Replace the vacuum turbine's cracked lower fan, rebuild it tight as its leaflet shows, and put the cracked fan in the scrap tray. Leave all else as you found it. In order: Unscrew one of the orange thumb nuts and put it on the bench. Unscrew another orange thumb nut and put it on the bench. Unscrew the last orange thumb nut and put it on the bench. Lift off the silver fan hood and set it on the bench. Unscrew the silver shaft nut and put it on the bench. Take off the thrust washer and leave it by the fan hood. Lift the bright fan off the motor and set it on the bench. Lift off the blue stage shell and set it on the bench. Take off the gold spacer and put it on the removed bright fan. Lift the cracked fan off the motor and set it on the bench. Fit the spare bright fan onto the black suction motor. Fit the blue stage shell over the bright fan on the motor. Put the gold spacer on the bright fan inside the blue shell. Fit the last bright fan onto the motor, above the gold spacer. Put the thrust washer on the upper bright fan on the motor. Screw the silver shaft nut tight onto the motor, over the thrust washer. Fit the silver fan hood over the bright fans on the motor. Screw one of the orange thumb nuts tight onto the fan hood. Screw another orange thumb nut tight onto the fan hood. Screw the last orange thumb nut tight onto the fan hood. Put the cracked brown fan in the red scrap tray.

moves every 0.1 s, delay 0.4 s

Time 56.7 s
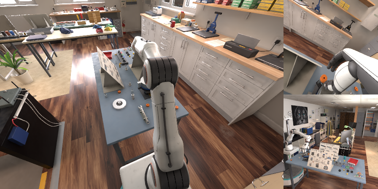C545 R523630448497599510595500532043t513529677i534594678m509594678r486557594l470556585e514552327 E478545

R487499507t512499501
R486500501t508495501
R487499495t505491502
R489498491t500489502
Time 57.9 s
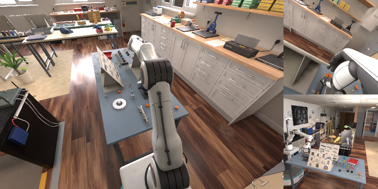C545 R515630449499600505595500532037t525536677i534594678m509594678r486557594l470556585e509558332 E478545

hold
R500499499
R500499499500505500500
R501500499500516500500
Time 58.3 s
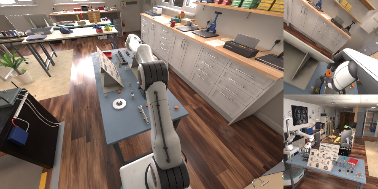C545 R514630449500600500595500532034t521538677i534594678m509594678r486557594l470556585e509559333 E478545

R501501499500524499500
R501502499500525499500
R500502498499517500500
hold
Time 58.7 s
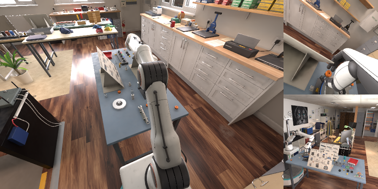C545 R514630449500600500598500521033t521539676i534594678m509594678r486557594l470556585e508563337 E478545

hold
R501499499500500500500
hold
Ri500498500m500498500
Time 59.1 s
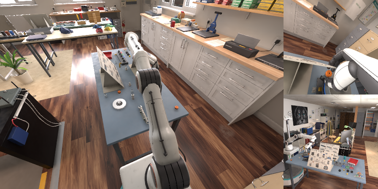C545 R514631449501600500600499496033t521539676i534594678m509594678r486557594l470556585e506575345 E478545

Rt500504500i500495500m500495500
Ri500495500m500495500
Ri500495500m500494500
Rt500503500i500495500m500495500
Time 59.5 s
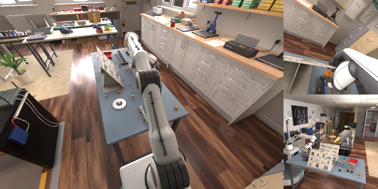C545 R514631449501600500600499496033t521539676i534593678m509594678r486557594l470556585e506575345 E478545

Rt500503500i500495500m500495500
Rt500504500i500494500m500494500
Rt500502499i499498499m500498499
Rt501509497i499496498m500496497r500500497l500500498
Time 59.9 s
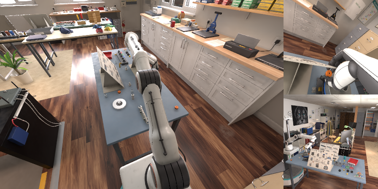C545 R514631449501600500600499496022t521543676i534587678m509587678r486557594l470556585e506575345 E478545

Rt502516495i498493497m500493496r500500496l501500496
R500499498500499500500t502518495i498491497m500492496r500500496l501501496
R501498499500491500500r500500496l501501496
R501498499500481500500i499490497r500500496l501501496
R501498499500476500500i499491497r500501496
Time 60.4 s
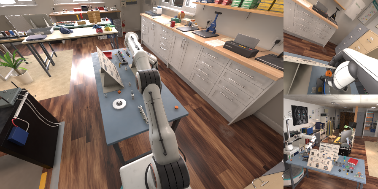C545 R514631449501600500600499496019t521545676i534585678m509584678r486557592l470556584e506575345 E478545

R501498499501475500500r500501496l500501497
R501498499501471501500r500501496l500501497
R500498499501466501500
R500498499501466500500t501517495r499501496l500501497
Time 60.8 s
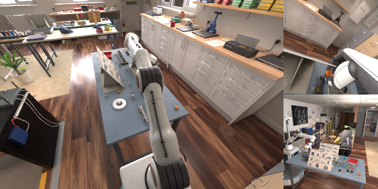C545 R514631449501600499599499515017t522546676i534585678m509584677r486557587l470557578e508564338 E478545

R500498499501478500500
hold
Rr500502499l500501499
hold
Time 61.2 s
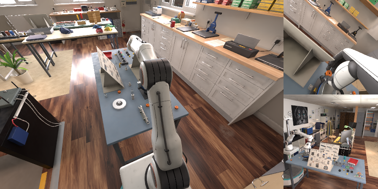C545 R514631449501600499582500558017t522546676i534584678m509584677r486558583l470558575e513551325 E478545

R500498499501500500500t501513497i499493498m500494498
Rt500504499i499498499m500498499r500499500l500499500
Rt500499500i500501500m500501500
Rt500499500i500501500m500501500
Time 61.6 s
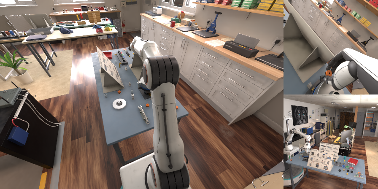C545 R514631449500600499574500568017t521546676i534585678m509584677r486559580l469559573e514549323 E478545

Rt500498500i500502500m500502500
Rt500498500i500502500m500502500
Rt500495500i500507500m500507500r500499502l501500502
Ri500506500m500508500
Rt500498500m500506500r500499508l501498507
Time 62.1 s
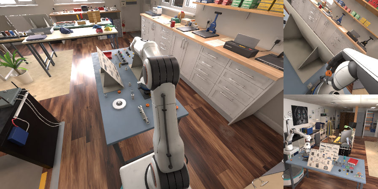C545 R514631449501600500574500568022t521543676i534587678m509586678r486559580l468559573e514549323 E478545

Rm500502500l501498504
R501500499500502500500r500499505l500499503
R501500499500516500500r500500503l501498504
R500499499500531500500r500500503
R499500500500535500500r500500503l501498504
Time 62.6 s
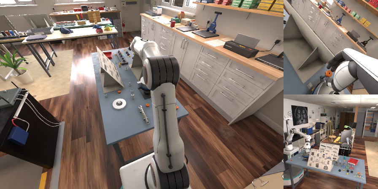C545 R514631449501600500574500568033t521539676i534593678m509594678r486557585l469557577e514549323 E478545

R499500499500531500500r500500503l501500502
R500500499499527500500r500500503l500501502
R501499499499526500500
R501501499499521500500
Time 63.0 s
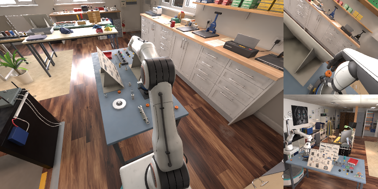C545 R514631449500600501591500542033t521539676i534593678m509594678r486557590l470555582e510557332 E478545

R500501498499511500500
hold
hold
R501500499
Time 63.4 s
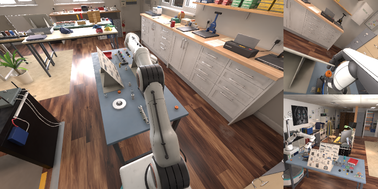C545 R514630449500600501600500502033t521539676i534593678m509594678r486557594l470555584e506572343 E478545

Rt500503500i499496500m500496500
Rt500504500i499495500m500495500
Rm500495500
Rt500503500i500495500m500495500
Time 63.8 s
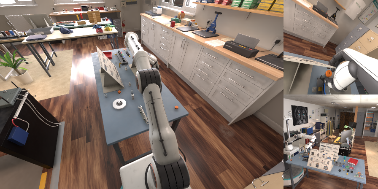C545 R514631449500600500600500496033t521539676i534593678m509594678r486557594l470555584e506574345 E478545

Rt500503500i500495500m500495500
Rt500503500i500495500m500495500
Rt500499500i500499500m500495500
Rt500505499i500497499m500498499r500500499
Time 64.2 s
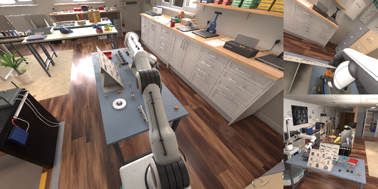C545 R514631449500600500600500496024t521543676i533589678m509589678r486557594l470555584e506575345 E478545

Rt501512497i499494498m499495497r500500496l501501497
Rt502516495i499493497m499494496l501501496
R500499499500496500500t501512497i499494498m500495498r500500496
R501499499500486500500t501512497i499493498m500494498r500500496l501501496
R501498499500478500500t501512497r500500496
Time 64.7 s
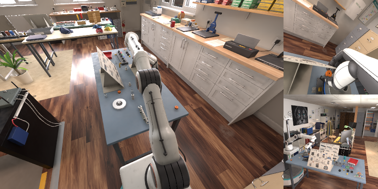C545 R514631449500600500600500496019t521545676i534585678m509585678r486557593l470556584e506575345 E478545

R500498499500475500500t501514496i499492498m500493497r500501496l500501497
R500499499501472500500t501516496m500492497r499501496l500500497
R500499499501467500500t502518495i498491497r499501496l500501497
R500498499501462501500r499501496l500501497
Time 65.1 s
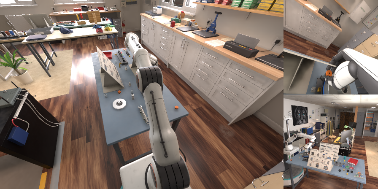C545 R514631449500600499599500515017t521546676i534585678m509584678r486557587l470557578e507566339 E478545

R500498499501473501500m499491496r500501497l500501497
R500498498502489501500r500502498
hold
R500499499501500500500r499502499l500501499
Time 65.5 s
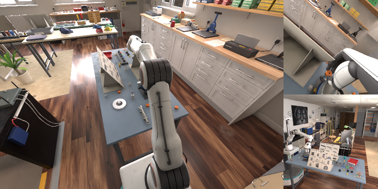C545 R514631449501600498580500560017t521546676i534584678m509584678r486558582l469558575e512552326 E478545

Rt502516495m500492497
Rt501507498i499496499m500497499r500500499
Rt500499500i500501500m500501500r501499500l500499501
hold
